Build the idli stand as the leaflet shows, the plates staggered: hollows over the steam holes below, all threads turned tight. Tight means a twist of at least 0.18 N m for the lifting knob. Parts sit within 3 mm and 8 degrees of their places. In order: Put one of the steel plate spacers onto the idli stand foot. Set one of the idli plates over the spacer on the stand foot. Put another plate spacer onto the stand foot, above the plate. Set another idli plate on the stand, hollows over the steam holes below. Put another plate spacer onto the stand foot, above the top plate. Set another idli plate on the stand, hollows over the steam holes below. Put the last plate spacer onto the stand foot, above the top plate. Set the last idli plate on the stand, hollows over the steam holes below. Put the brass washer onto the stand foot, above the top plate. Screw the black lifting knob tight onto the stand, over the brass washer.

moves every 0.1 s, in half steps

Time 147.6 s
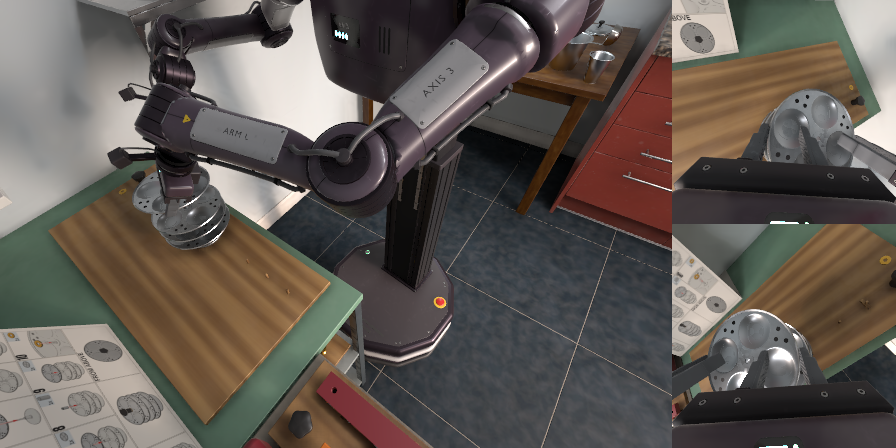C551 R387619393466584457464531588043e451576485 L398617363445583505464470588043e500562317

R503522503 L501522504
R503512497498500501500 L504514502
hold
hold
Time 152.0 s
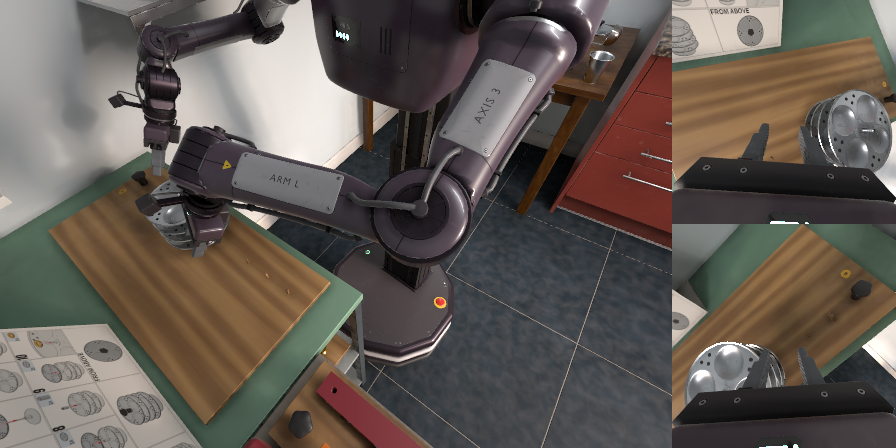C551 R370627405461587471473519594039e444572484 L417625339449586500459475588042e518566300

R414532532505508506500e469500479 L573512420486494496500
R417532530507508505500e464500473 L576512420486494496500
R417532530507510505500e461498470 L576510420488496495500
R416534531508512506500e463500466 L575510419489496496500
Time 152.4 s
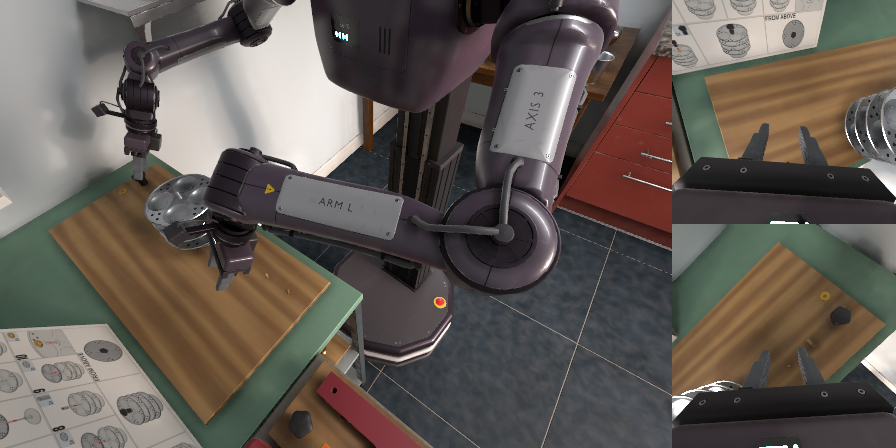C551 R351635412457587478479514597039e437572479 L433628321451587490455486588042e533564290

R414536532509512508500e463504461 L575510419489494496500
R416536531509512508500e463508455 L575510421488494495500
R416536531508514506500 L570510425488496495500
R417536530508514506500 L564508431489496496500
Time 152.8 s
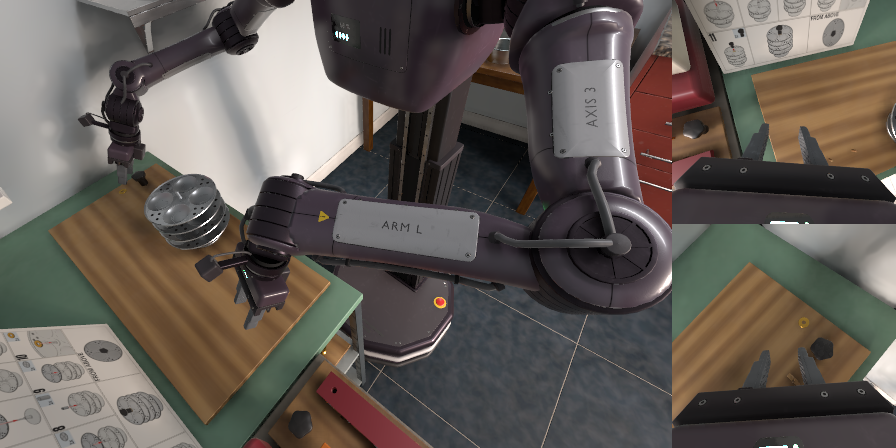C551 R333643418452587487487507599039e428573470 L447630305454587481452494587042e549561285

R422534529508512506500 L550506445490496498500
R430528526508510506500 L535504464
R448520519505508506500 L518502484
R468512512504504505500 L507500496499500498500
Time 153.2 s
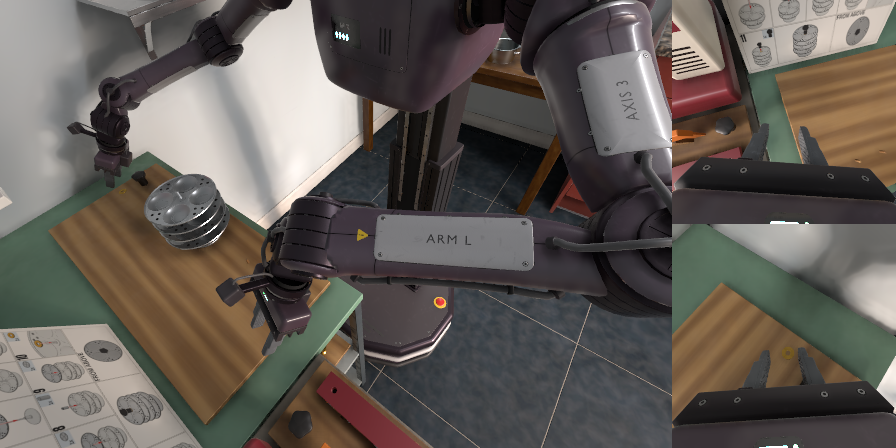C551 R315651425448585497496501600039e421573457 L456632294456586475450499587042e558559283

R487506506
hold
hold
hold
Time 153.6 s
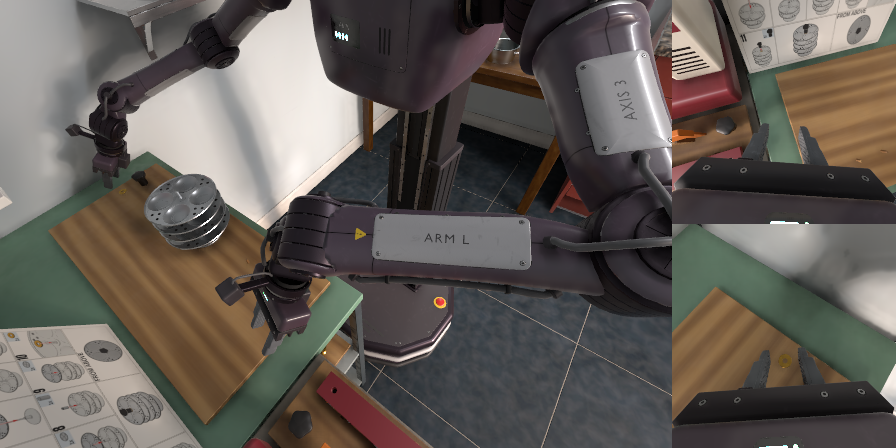C551 R313652426447585498497500600039e420573455 L456632295456586475450500587042e557559283

R504508499500502500500
R504522499
R503532497
R503536497500500503500
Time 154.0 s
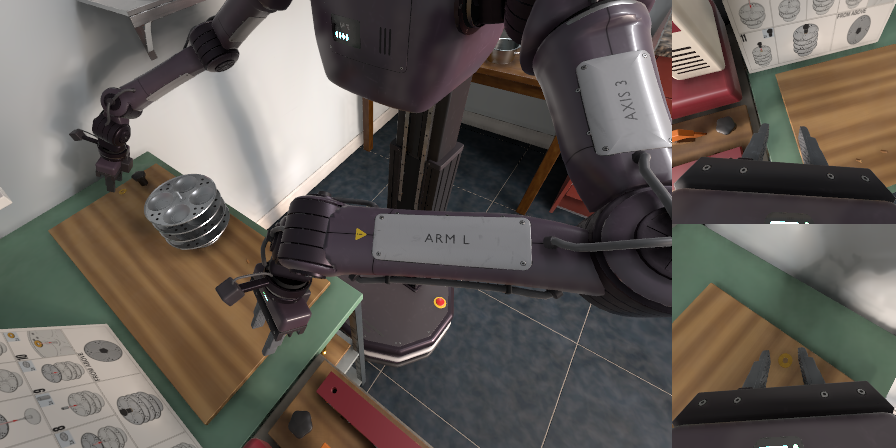C551 R313657426448585499498500600039e419574452 L456632295456586475450500587042e557559283

R504530502
R504520502
hold
R504500499
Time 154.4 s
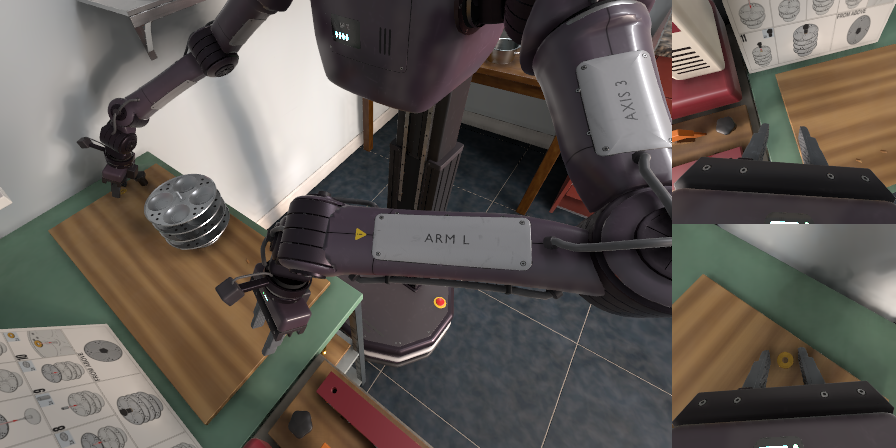C551 R313662426447584499497500600039e419576449 L456632295456586475450500587042e557559283

hold
R503502500500500500480
hold
hold
hold
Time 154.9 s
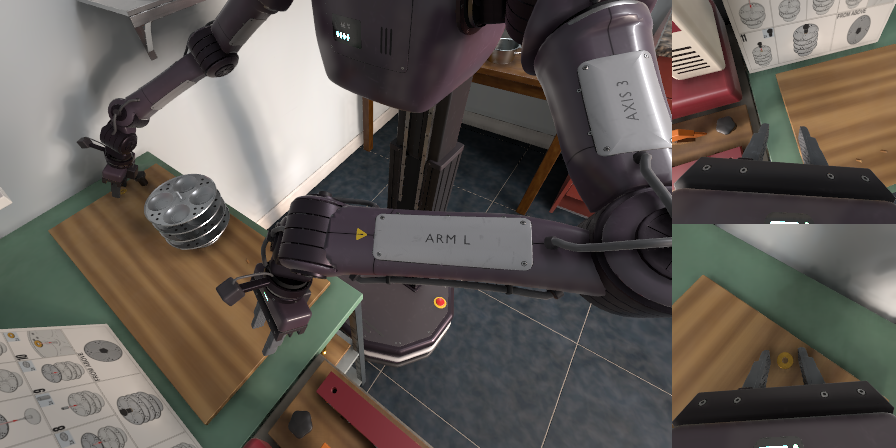C551 R313662426446584499498500600039e419575449 L456632295456586475450500587042e557559283

hold
hold
hold
hold
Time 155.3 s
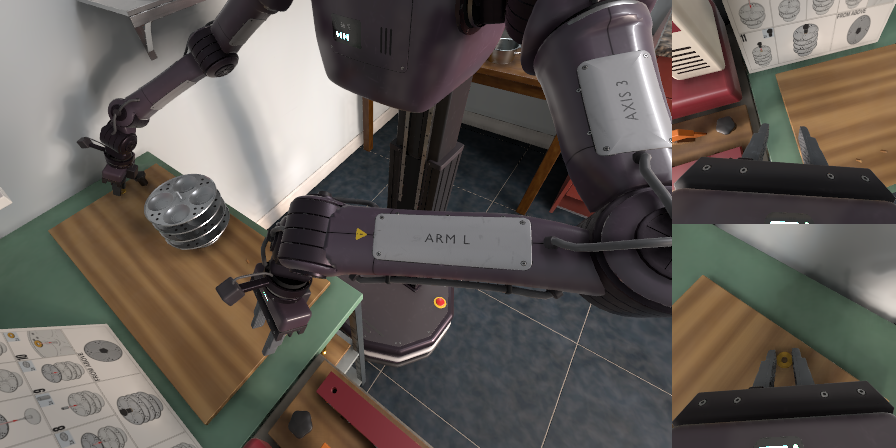C551 R313662426446584499498500600022e419575449 L456632295456586475450500587042e557559283

R506502500500500500496e502510490
Re509518486
R504502499e514522480
Re513524475
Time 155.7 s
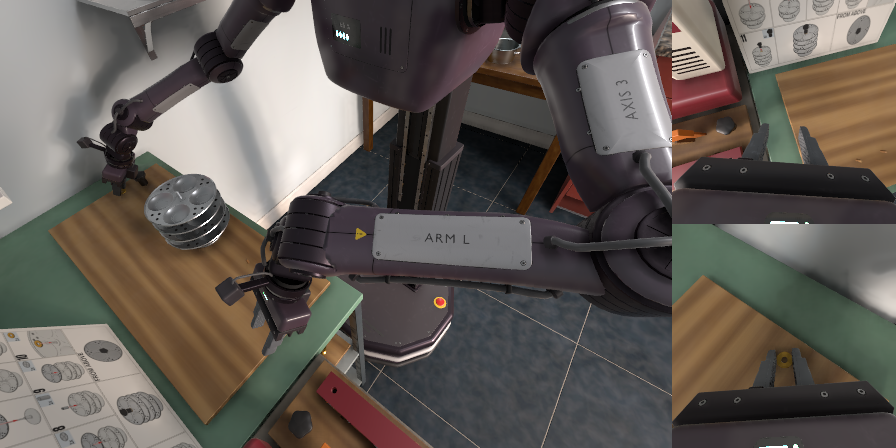C551 R313662426446584499498500600022e422579448 L456632295456586475450500587042e557559283

Re513524475
Re512522474
Re512520471
Re512518471
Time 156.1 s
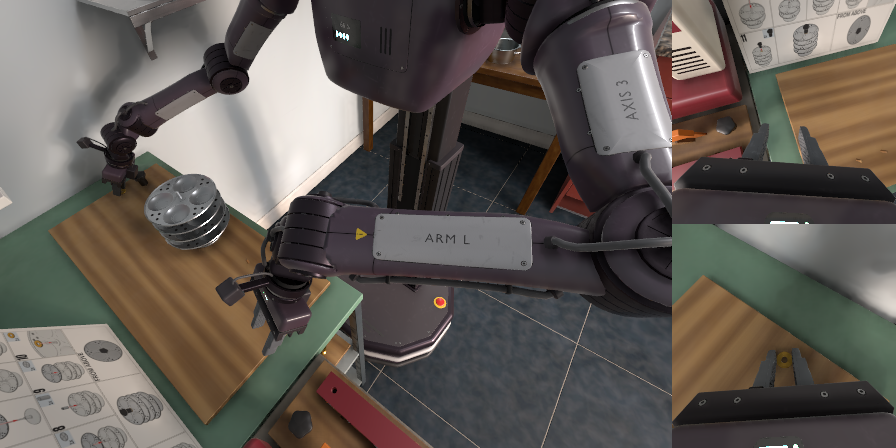C551 R313662426446584499498500600022e425584443 L456632294456586475450500587042e557559283

Re509516468
Re506512468
hold
hold
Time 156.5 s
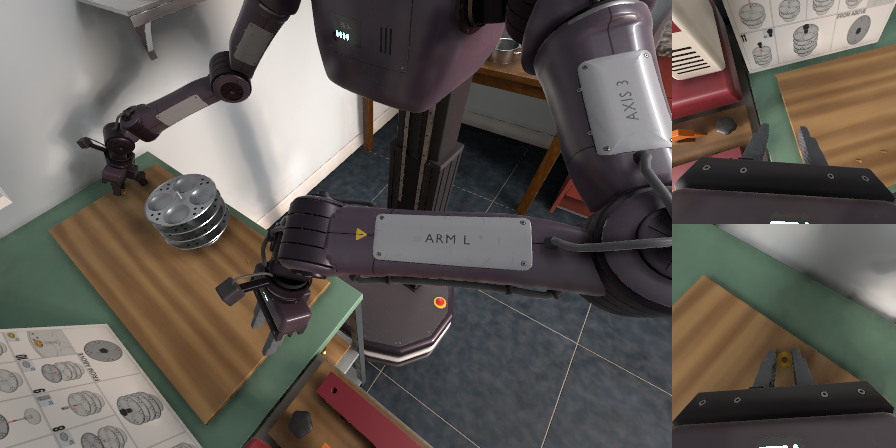C551 R313662426446584499498500600022e428587439 L456632294456586475450500587042e557559283

R504502502
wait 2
R504484502
R506466500
R516444491500500500500e516512521
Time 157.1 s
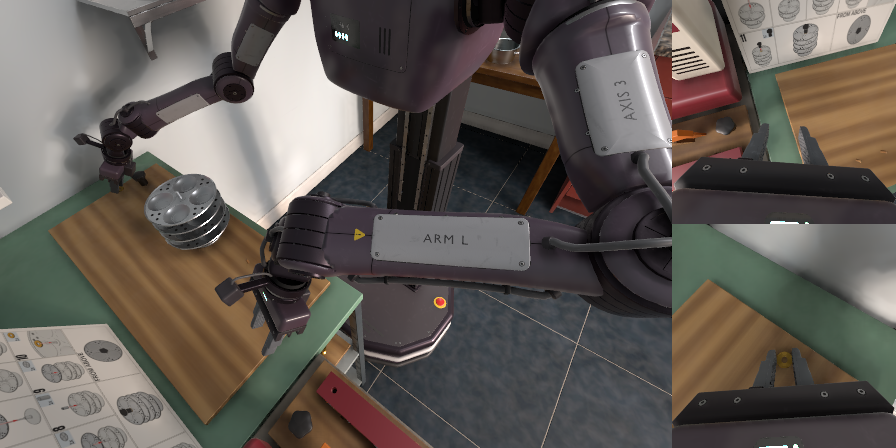C551 R313657425447585499498500600022e429588440 L456632295456586475450500587042e557559283

R535438483500498500500e531522523
R559440470500496500500
R576446460499496498500
R582450455499496498500
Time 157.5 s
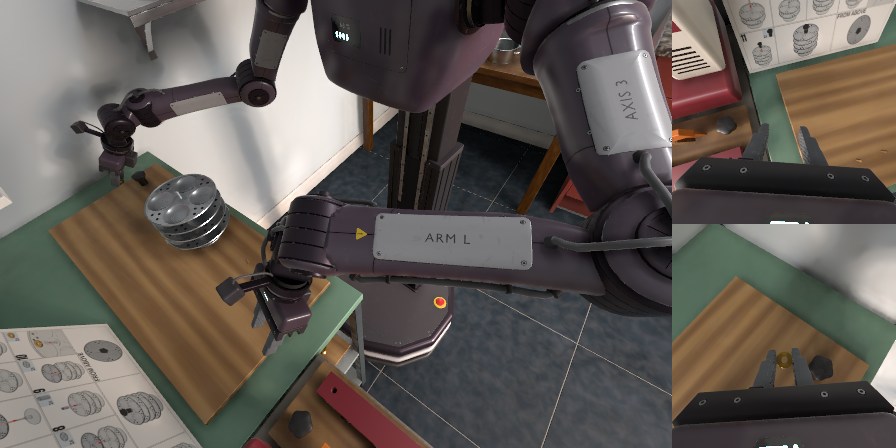C551 R327645418447585497495500600022e440595445 L457632295456586475450500587042e557559283

R581452453500494500500e557528498
R581454453500494500500e556526494
R584454453500496500500e551520495
R584454453502496499500
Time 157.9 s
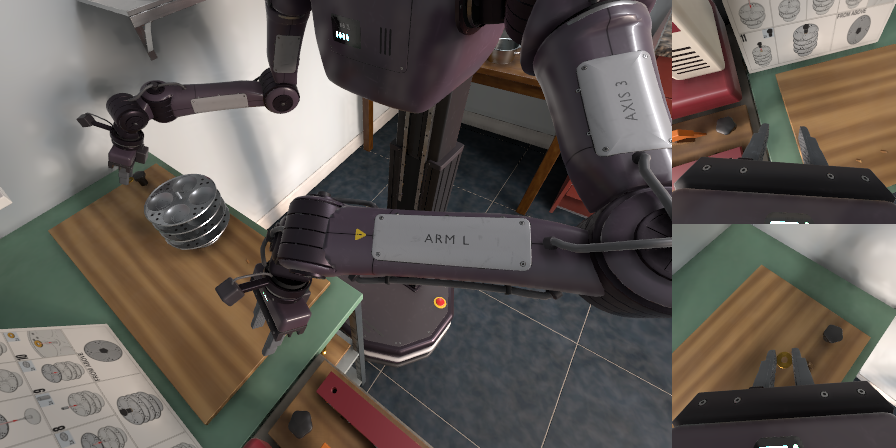C551 R345635407447585495491500600022e454601445 L456632294456586475450500587042e557559283

R585456452500494497500
R587460451499494498500 L503500500
R587464451500494500500
R587468451500494500500
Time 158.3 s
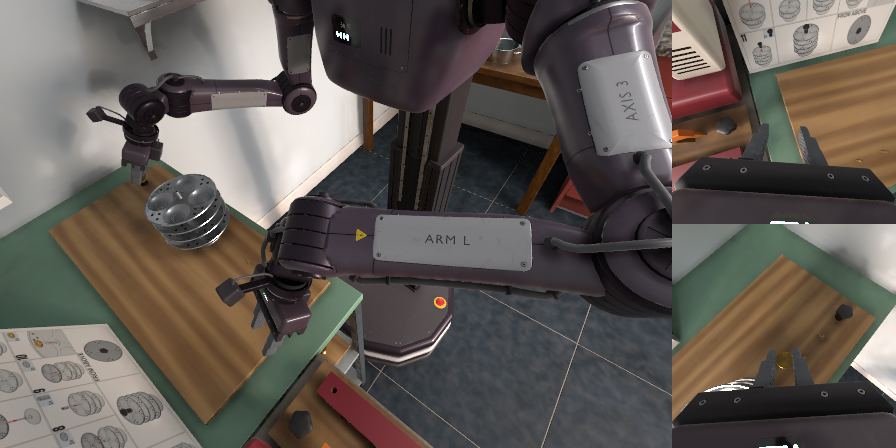C551 R363626396447585493487500599022e464603446 L456632294456586475450500587042e557559283

R588470452499494498500
R590470451499494498500
R588470449500494500500
R585474452500494500500
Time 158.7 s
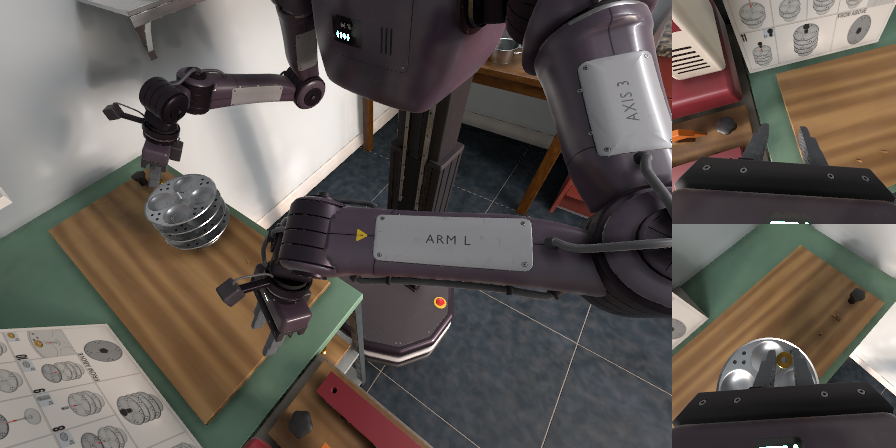C551 R380620386448585491483500599022e469602451 L457632294456586475450500587042e557559283

R575480458
R553498472500498497500
R529514485
R513514494500498500500
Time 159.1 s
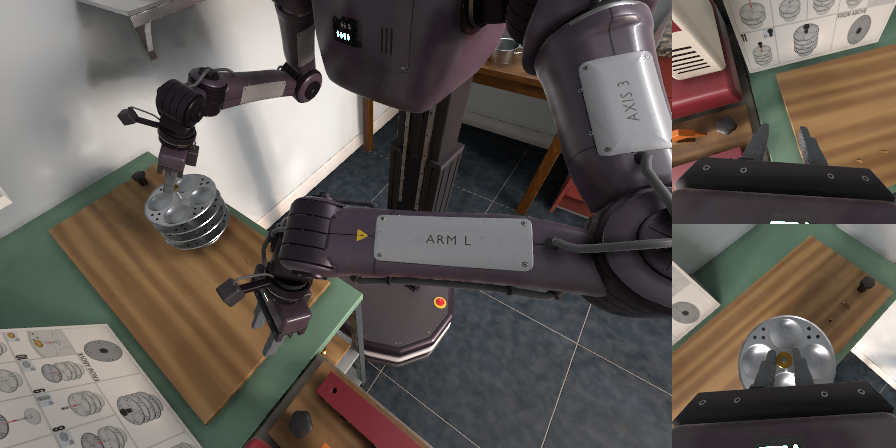C551 R392620379449585490481500598022e467600456 L457632294456586475450500587042e557559283

hold
hold
R501498502
hold
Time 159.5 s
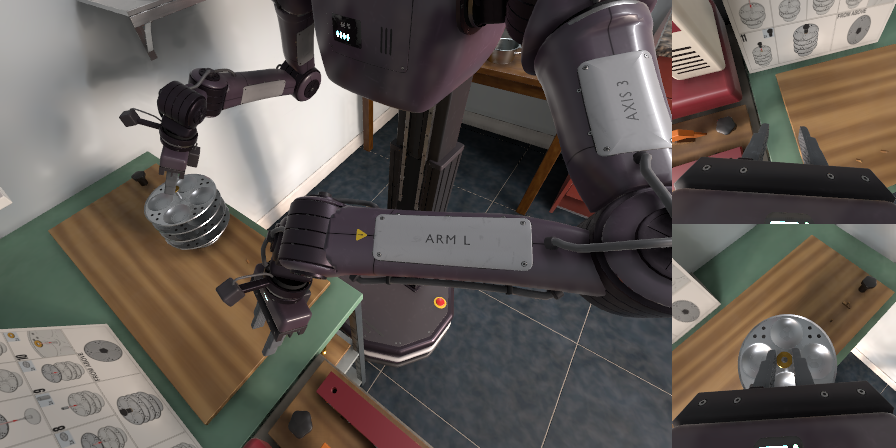C551 R392620379448585490480500598022e467600457 L456632294456586475450500587042e557559283

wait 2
R498500501
hold
R501498502
hold
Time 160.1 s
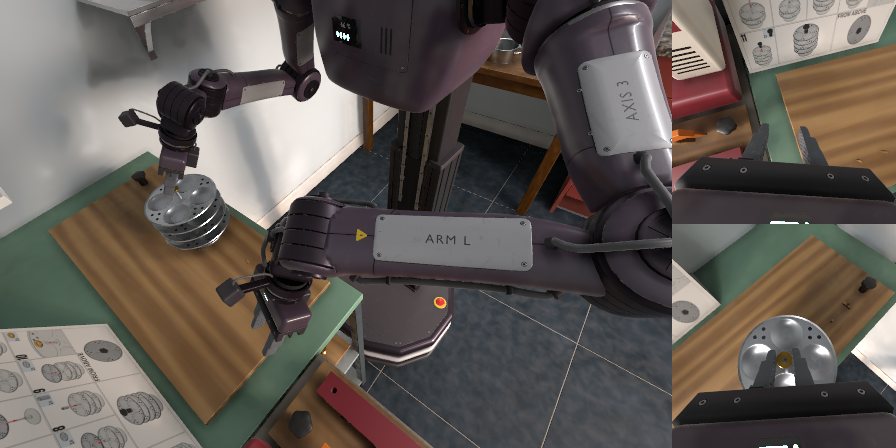C551 R392620379448585490480500598022e466600457 L456632294456586475450500587042e557559283

hold
R503504503
R504510505
R504512505
R501512502
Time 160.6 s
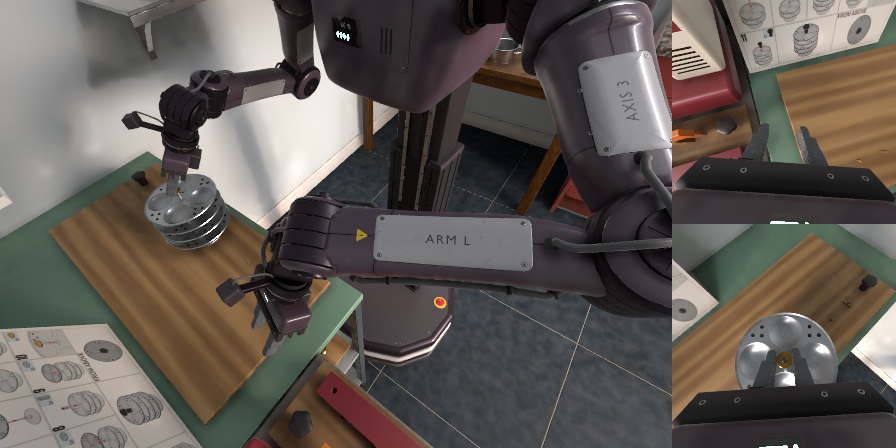C551 R392622380448585490480500598022e466599459 L456632294456586475450500587042e557559283

R501514502
R501518502
R501520502
R503518500500500500518
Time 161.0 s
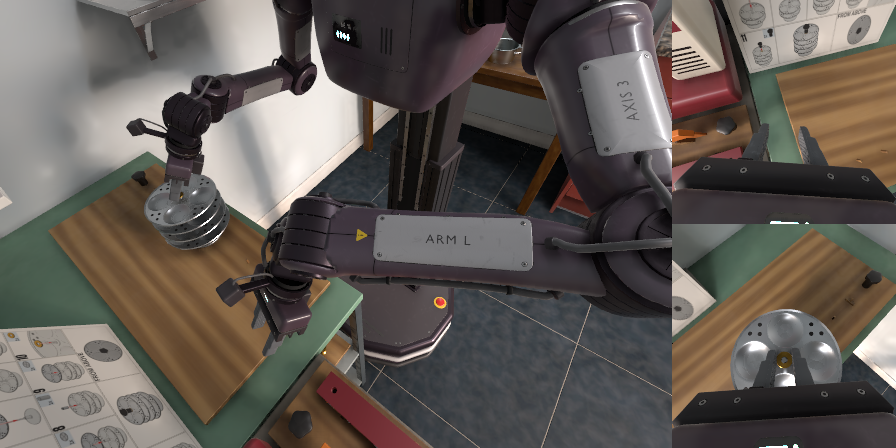C551 R392626380448585490480500598022e464597462 L456632294456586475450500587042e557559283

hold
R501500502
hold
hold
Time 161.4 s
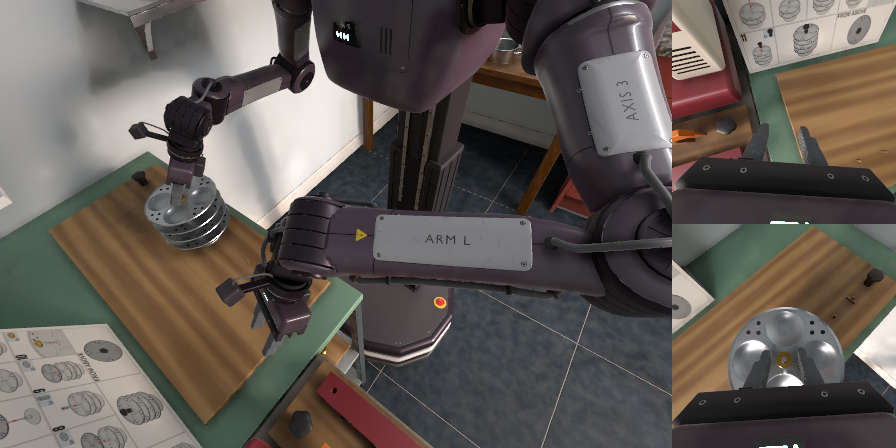C551 R392628380448585490480500598040e463597463 L456632294456586475450500587042e557559283

hold
hold
hold
R501482502
R501468502499502498526
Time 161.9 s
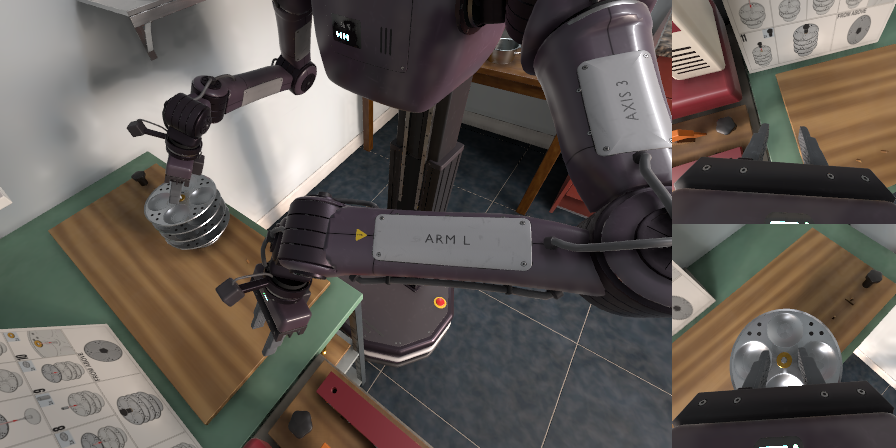C551 R392625380448585490481500598040e464597462 L456632294456586475450500587042e557559283

R501464502498508491500
R500472506500514484500e535532422
R482488521500518482500
R456504541500518482500
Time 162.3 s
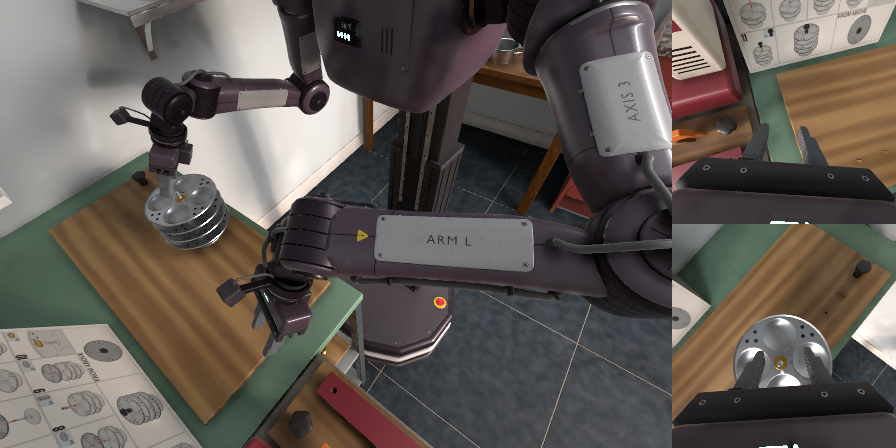C551 R390621382457590493490502599055e472604446 L457632294456586475450500587042e557559283

R438512557500516482500
R429514565500514484500
R426514564499514487500
R425512566499514487500
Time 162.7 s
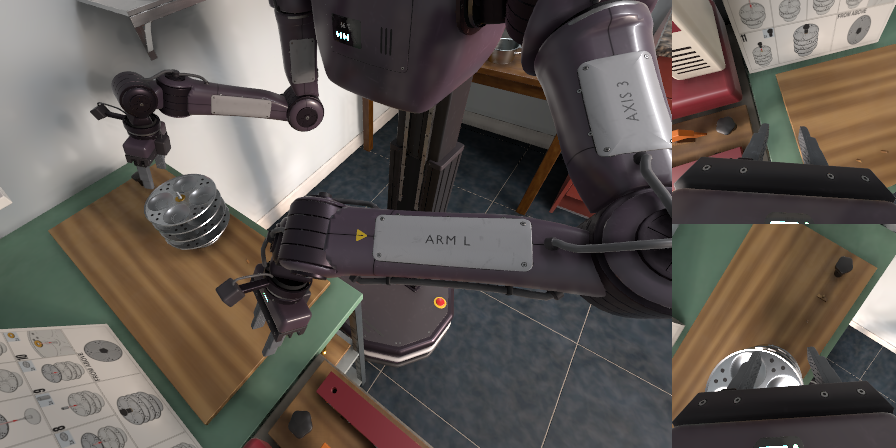C551 R373625397470595497503504600066e469605430 L456632294456586475450500587042e557559283

R425510566499514487500
R425510566501514486500
R423510567501514486500
R423512567499514487500
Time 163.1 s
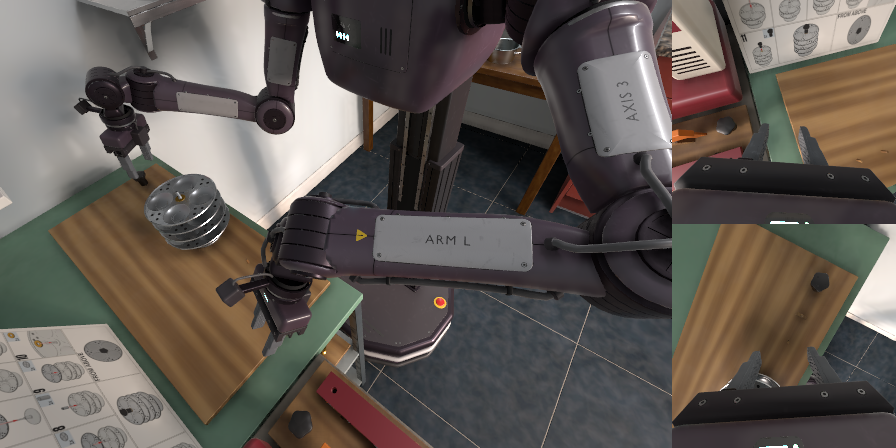C551 R356628411481598499514504599066e454602424 L456632294456586475450500587042e557559283

R425516566499514487500
R427520566499514487500
R432530562501514489500
R434542558501514489500
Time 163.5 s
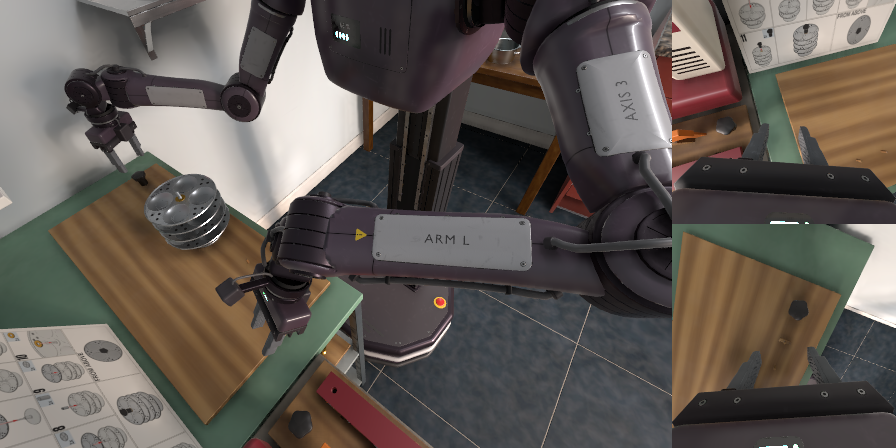C551 R341635424492600499524503597066e436594427 L456632294456586475450500587042e557559283

R441550551501512489500
R453552544502512490500
R468542533500510494500
R480528523500506497500
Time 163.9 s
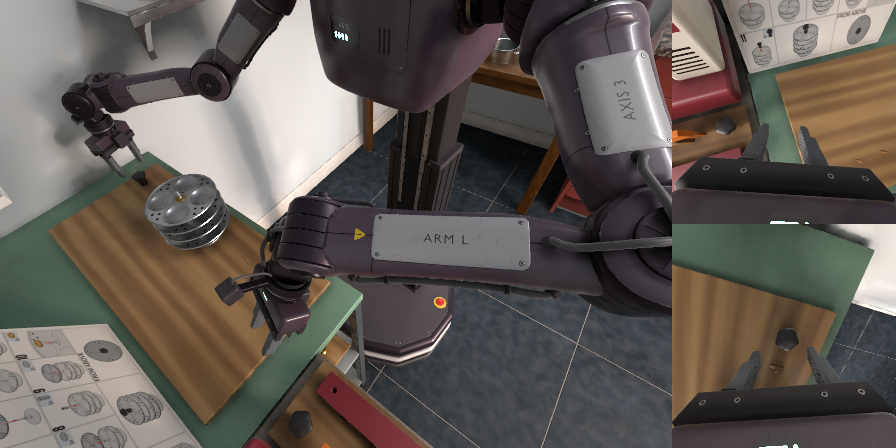C551 R331645432500600499531501595066e422582433 L456632295456586475450500587042e557559283

R492512512
hold
hold
hold
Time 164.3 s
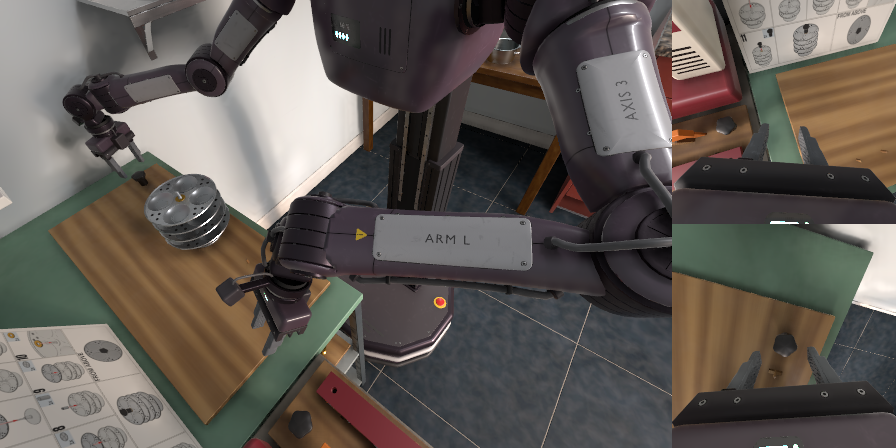C551 R330647433500600499532501595066e420580434 L456632294456586475450500587042e557559283

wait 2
R504496502
R506496500
hold
R506496500
hold
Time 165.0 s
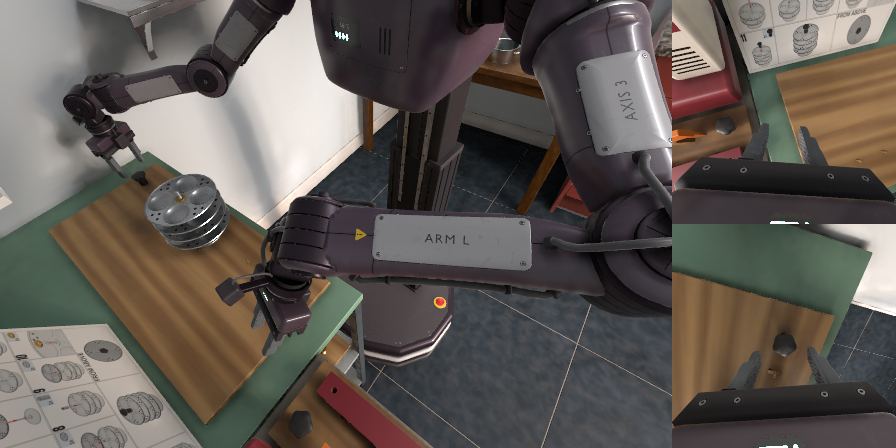C551 R330647434500600499532501595066e420580434 L456632294456586475450500587042e557559283

hold
R503512500501500502500
R503528503
R503538503
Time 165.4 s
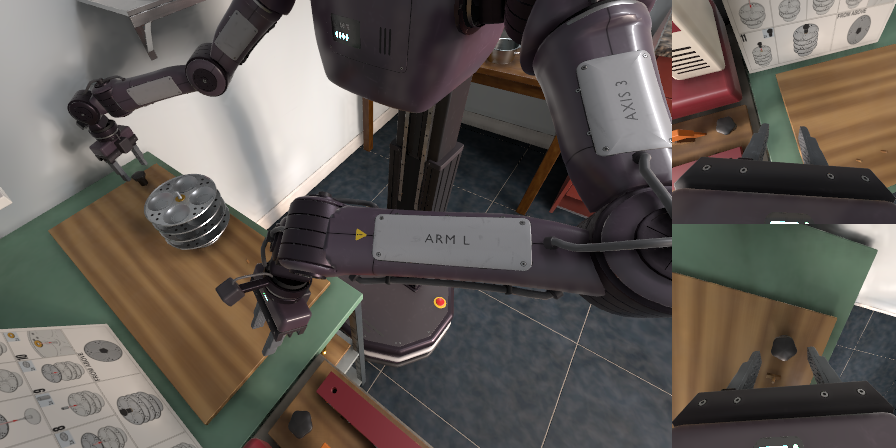C551 R330650434500600500532500595066e420579435 L456632294456586475450500587042e557559283

R501540502
R503536500
R504524502
R506510500
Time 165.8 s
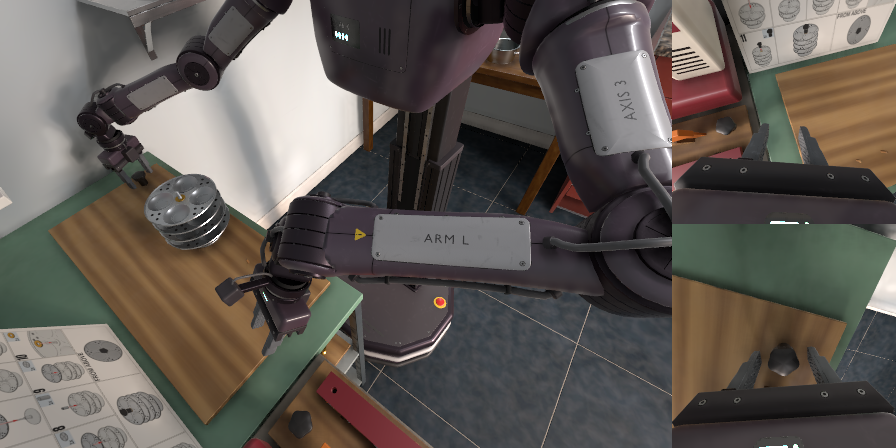C551 R330659434500600500532500595066e416575435 L456632294456586475450500587042e557559283

R506500500
hold
R504496499500500500463
hold
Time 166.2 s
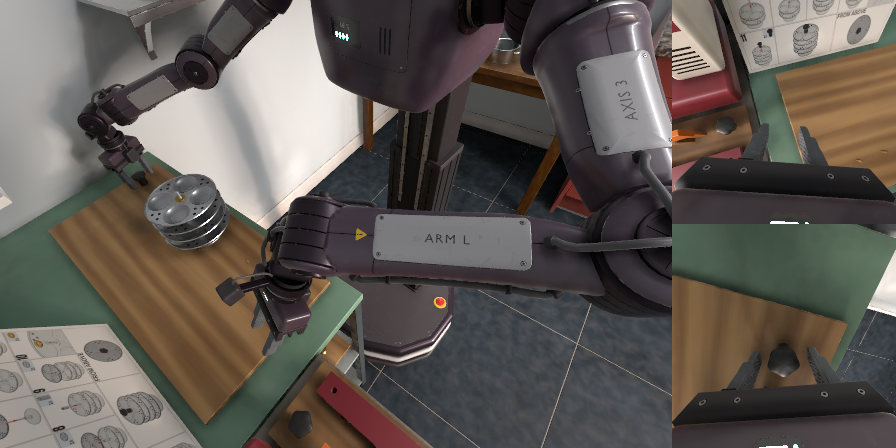C551 R330659434500600500532500595066e416575435 L456632294456586475450500587042e557559283

hold
hold
hold
hold
R506496500
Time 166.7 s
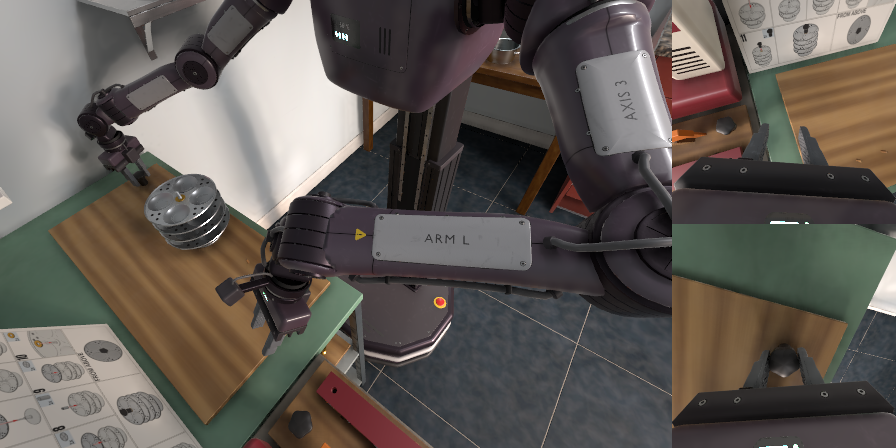C551 R330659434500600500532500595038e416575435 L456632294456586475450500587042e557559283

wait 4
R507496499
hold
hold
hold
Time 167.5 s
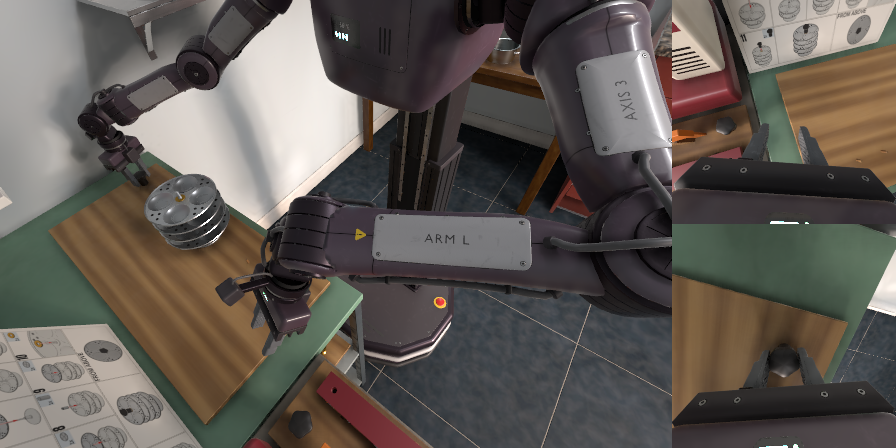C551 R330659434500600500532500595038e416575435 L456632294456586475450500587042e557559283

R504480499
R507464496
R519448486500496503500
R533438477501492507500
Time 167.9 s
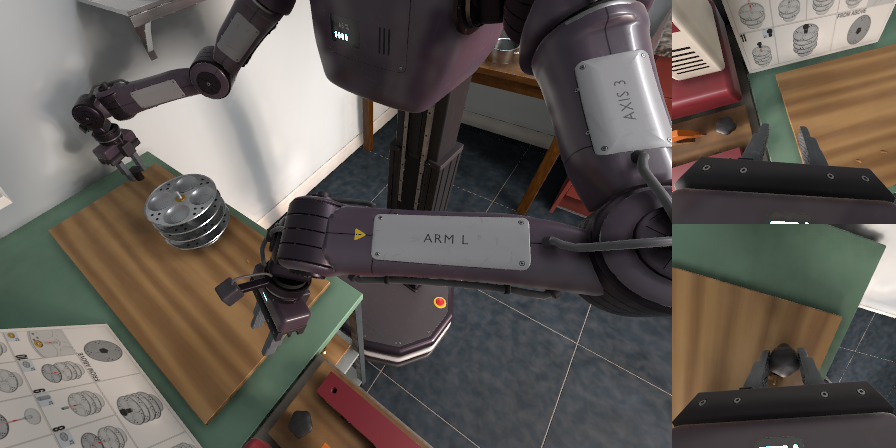C551 R332651432498600500530500595038e421581435 L456632295456586475450500587042e557559283

R550434467501490510500
R561436457501488510500
R564438452501486510500
R563438453499484511500
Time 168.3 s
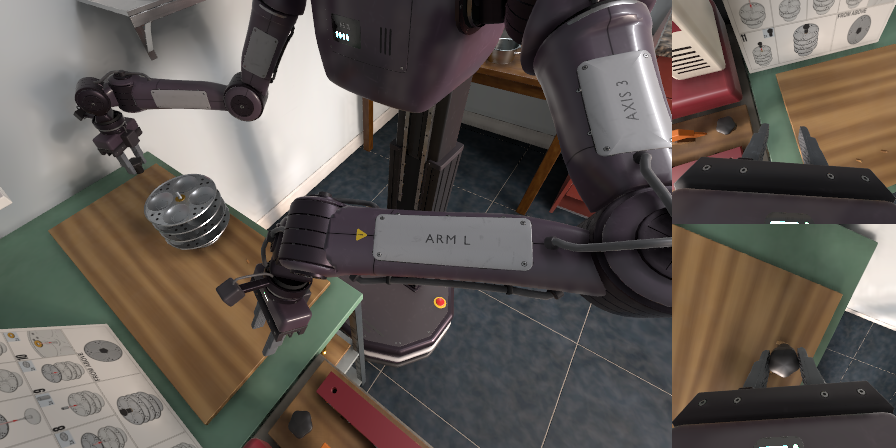C551 R343639424490599501522502597038e437594429 L457632294456586475450500587042e557559283

R563438453499484511500
R564440452501486513500
R566444448501486513500
R569450445501484513500
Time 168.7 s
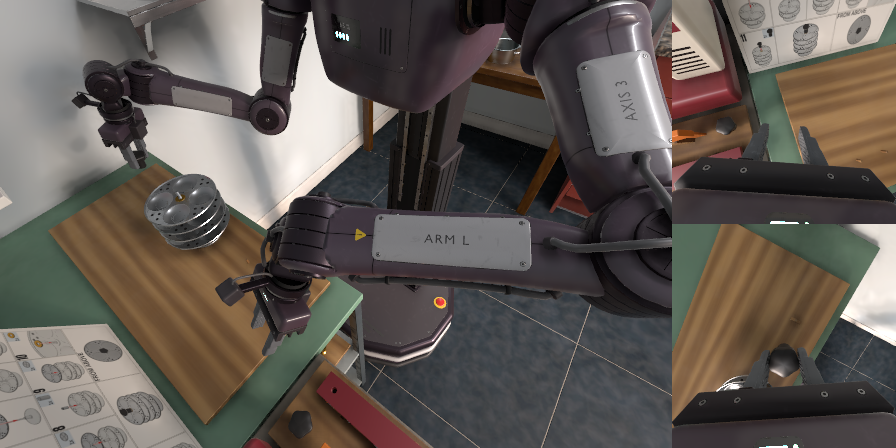C551 R358624412478598499510503599038e451601422 L456632294456586475450500587042e557559283

R570456444501482513500
R573462441499482514500
R575470440499482514500
R576478441500482516500
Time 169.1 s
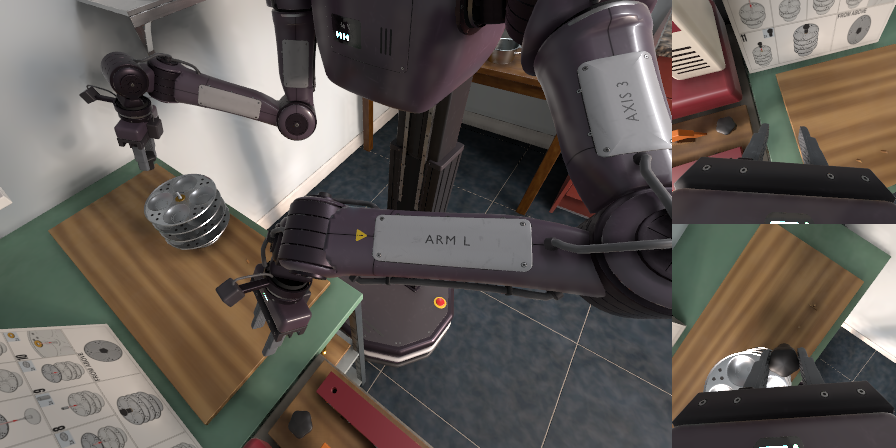C551 R374617399467594496496502600038e467604419 L456632294456586475450500587042e557559283

R578484440500482516500
R576488439499482514500
R572490440499482514500
R565492446501484513500
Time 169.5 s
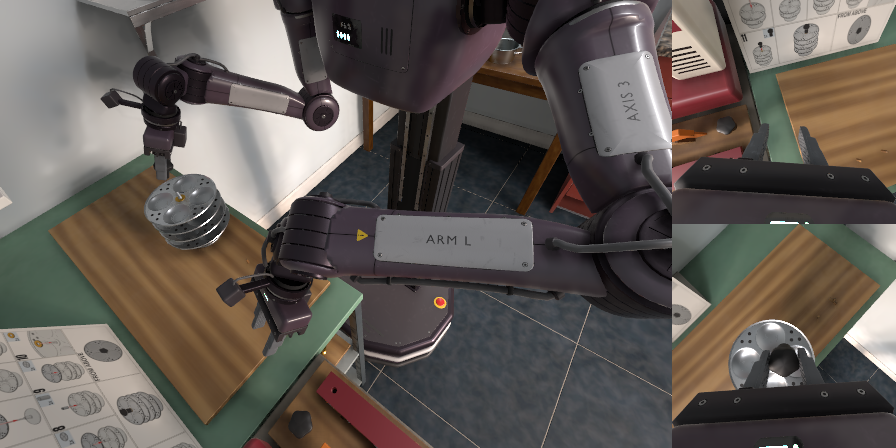C551 R391614385457590492483500599038e478606429 L457632294456586475450500587042e557559283

R551494461499488508500
R534496473500490506500
R518500484
hold
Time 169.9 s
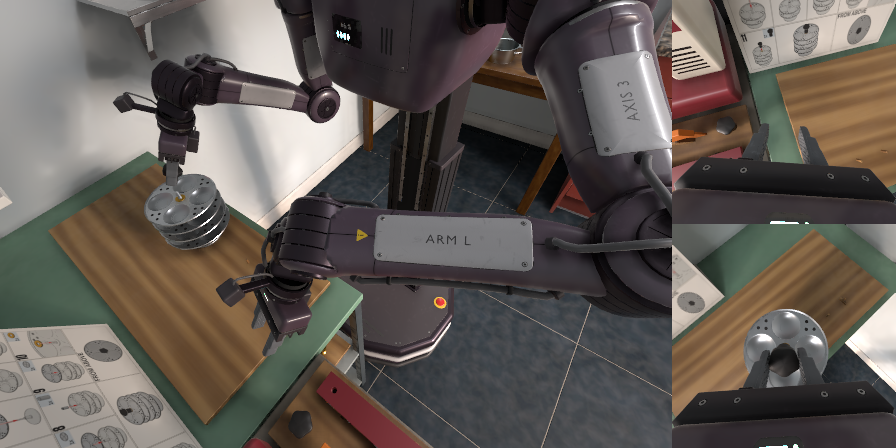C551 R397613380454588490478499597038e479605438 L457632294456586475450500587042e557559283

hold
hold
R501498502498500501500
hold
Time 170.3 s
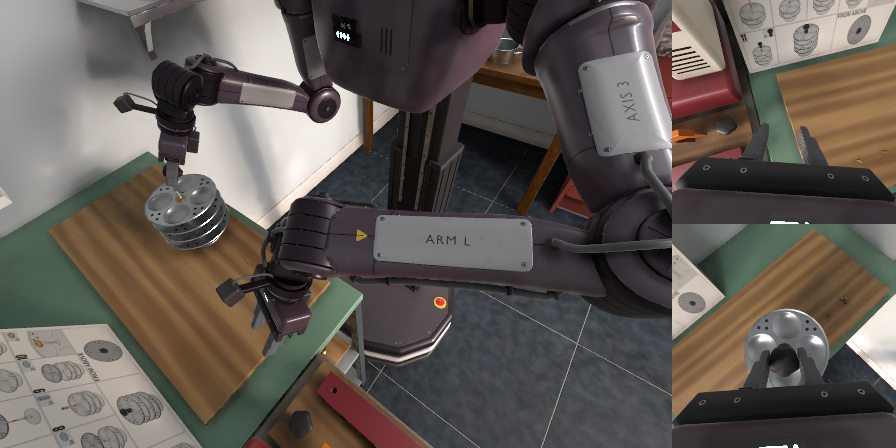C551 R397613380454588490478500597038e479605438 L456632294456586475450500587042e557559283

hold
R499498498 B499501500
R495498497 B497501499
R495498494 B496501498
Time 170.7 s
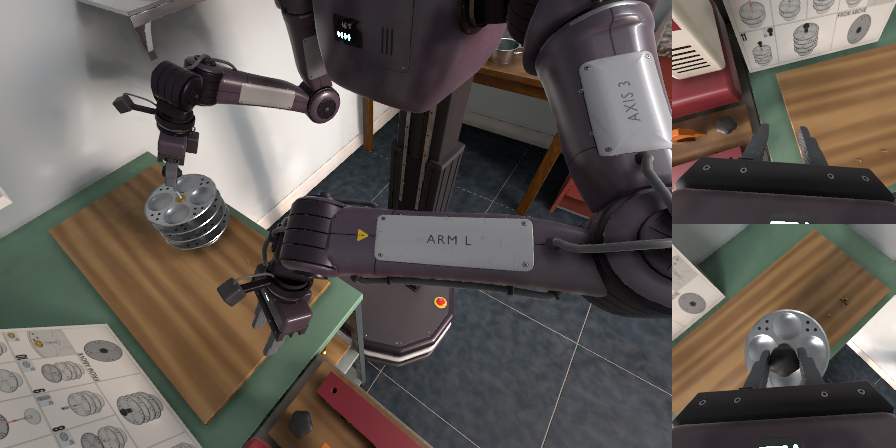C551 R396613380454588490478500598038e479605438 L457632295456586475450500587042e557559283

R495498494 B495502498
R491498492500498500500 B494503498
R488498489 B493503497
R485498486 B492503496
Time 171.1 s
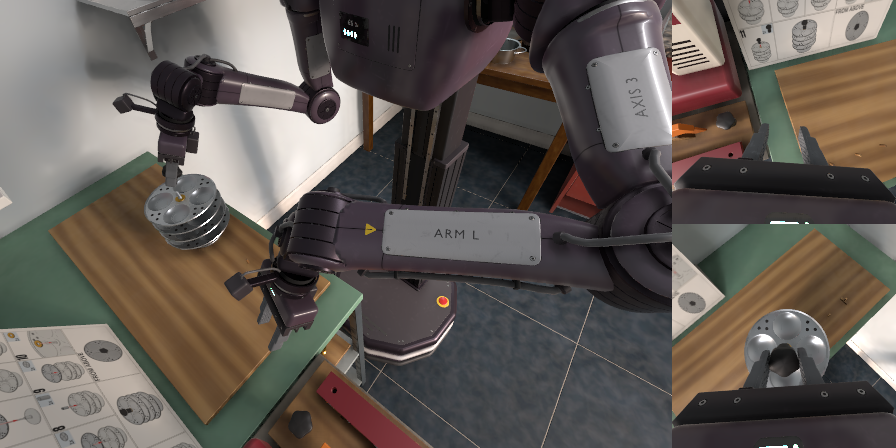C551 R396613380454588490478499597038e479605437 L459632297456586475451500587042e559559284

R483498483500498500500 B490504496
R483500483 B489504496
R482498484499498501500 B489504495
R481496482499498501500 B488505495
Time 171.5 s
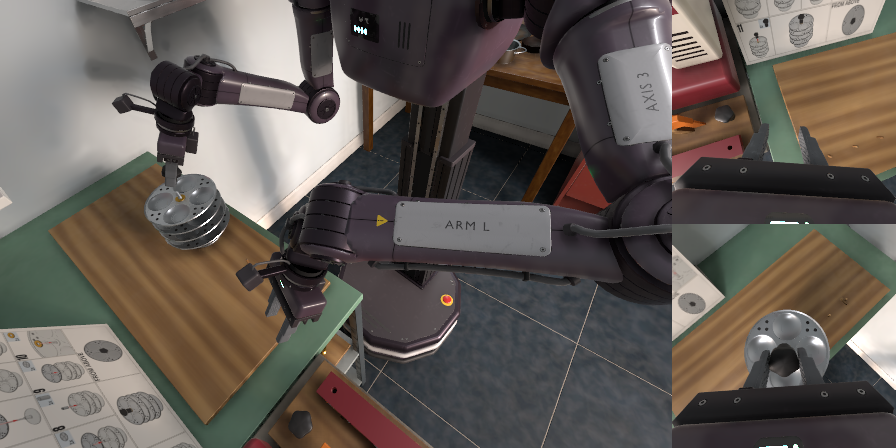C551 R396613380454588490478500598038e479605437 L462632300456586476452500588042e562559286

R477498478 B487505494
R477498475500498500500 B487505494
R477498478500496500500 B486506494
R475498477 B485506494
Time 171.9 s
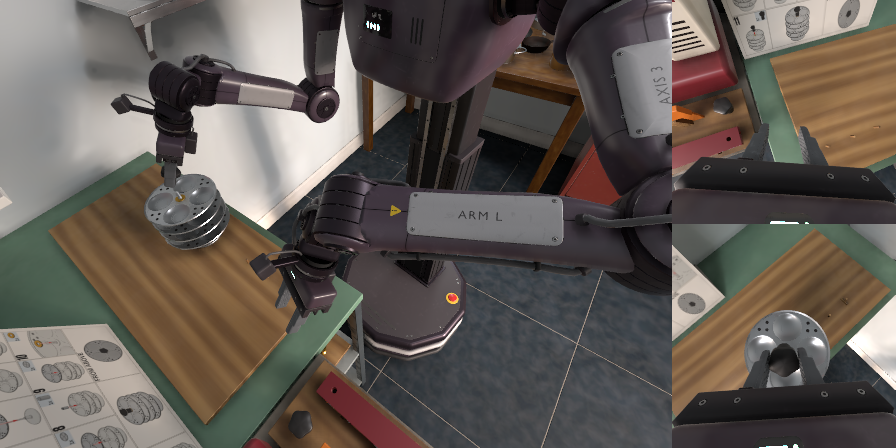C551 R396614380454588490478500598038e479605437 L466632303455586477454500589042e566559288

R475496477499498501500 B485506494
R475496477499498501500 B485506494
R474500475500496500500 B485506493
R473500473 B485506493
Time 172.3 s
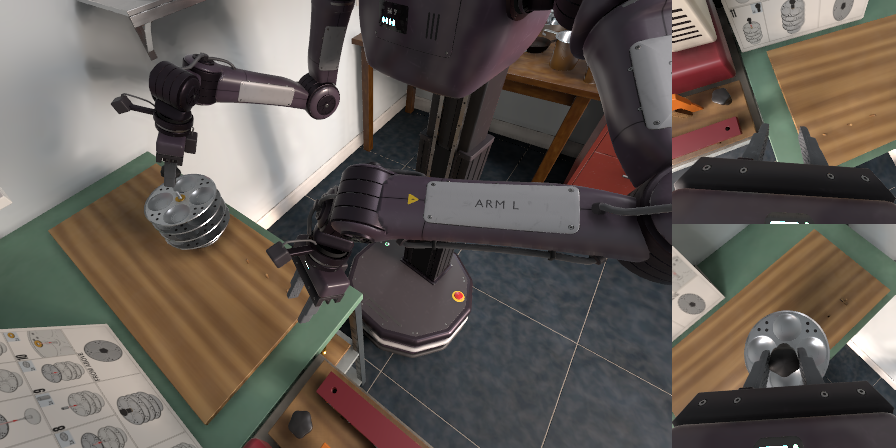C551 R395614380454588490478500597038e479603438 L471632308455586478456500590042e570559290

R475498474499498501500 B485506494
R476496476499498501500 B485506494
R476496476500498500500 B485506494
R476498476500496500500 B486505494
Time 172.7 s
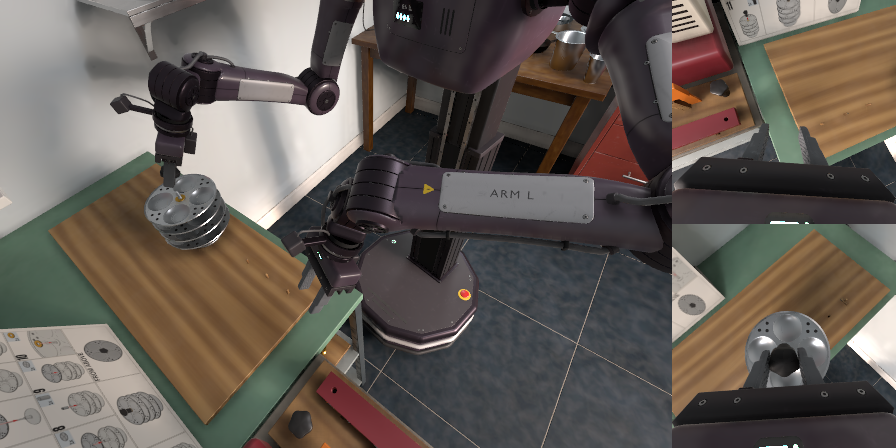C551 R395613380454588490478500598038e479600440 L476632312454586478457500590042e574559293

R477498478 B487505494
R477498481 B487505494
R477498481500498500500 B487505495
R483498481 B488505495
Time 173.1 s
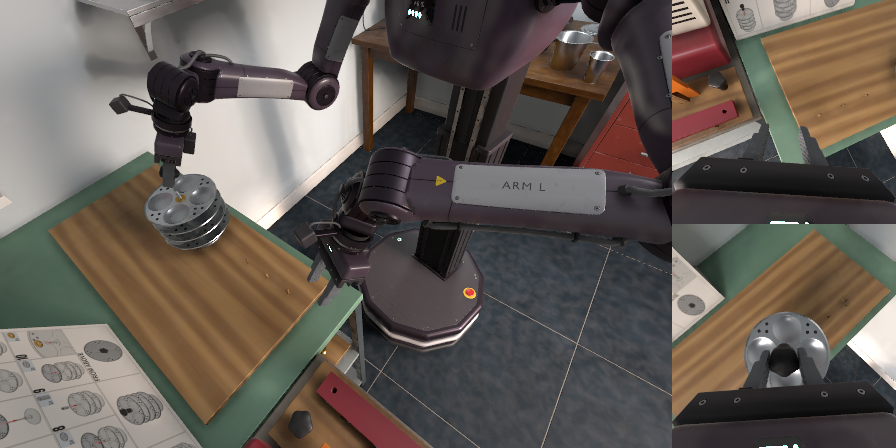C551 R395613380454588490478500598038e479597441 L479632315454586479459500591042e578559295

R484498482499498501500 B489505495
R484498485 B490504496
R485498486500498500500 B491503497
R487498488 B492503497
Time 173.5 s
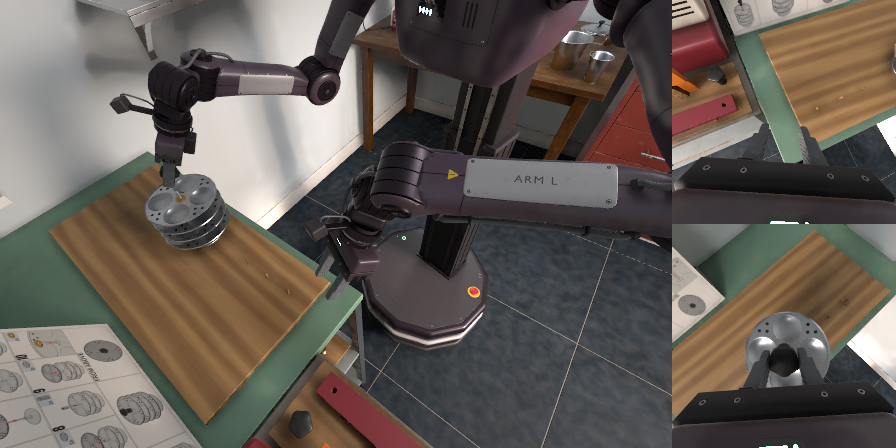C551 R395613380454588490478500598038e480595442 L483632318454586480460500592042e581559296

R490498491 B494503497
R491496492 B495502497
R495498493 B496501498
R497498497 B496501499
